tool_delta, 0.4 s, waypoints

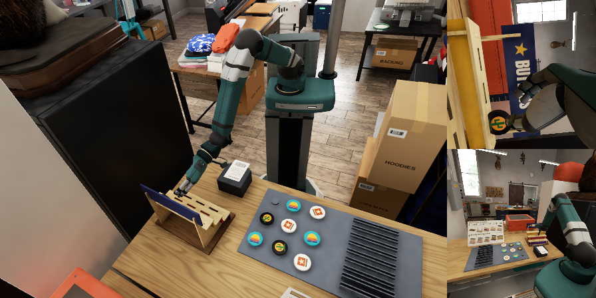R -258 761 616, -74 64 -19, -11 -39 -91, 33, tips 15 23 125, 24 71 125, 6 71 126. Base. Camera 1845, -9 68 73, 99 13 0

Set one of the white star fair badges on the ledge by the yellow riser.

R619478420508533496512t500494500i500506500m500506500 B500500500
